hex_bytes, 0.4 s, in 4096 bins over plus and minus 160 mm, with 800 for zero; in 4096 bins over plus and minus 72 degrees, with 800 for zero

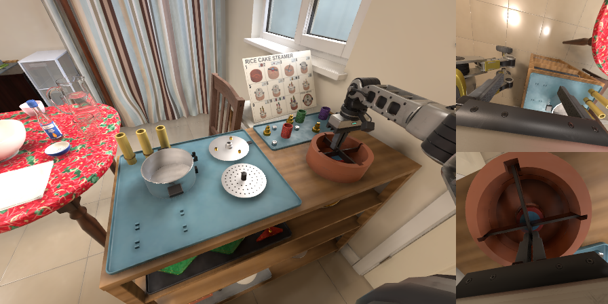R 394 410 522, 0 100 0, -97 0 -24, 5. L -332 205 98, 0 100 0, -33 0 95, 110. Base. Head -22 40. Camera 478, 0 65 76, 100 0 0

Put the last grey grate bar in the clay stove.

805801852800800800FFF800800800800800800000800800800800800
